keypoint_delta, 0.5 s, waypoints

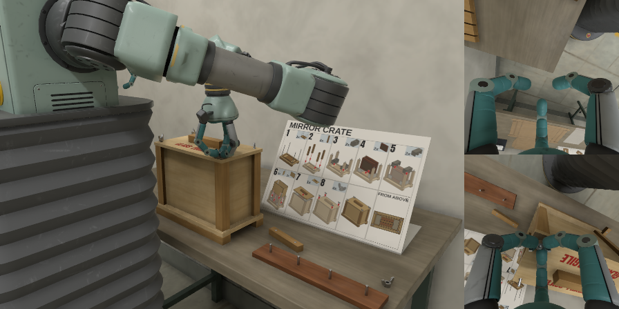R -29 232 842, 3 100 2, -64 0 77, 10, tips 0 -14 131, 10 5 132, -12 7 132. L -398 102 1257, 0 100 0, 9 0 -100, 37, tips 0 27 133, 23 -13 132, -23 -13 132. Base. Camera 1261, 0 26 97, 100 1 0

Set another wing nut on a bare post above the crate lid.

R501501504481500499519500492t500503498i498500498m503495498 L500500500501500495500500504t500501500i500500500m500500500
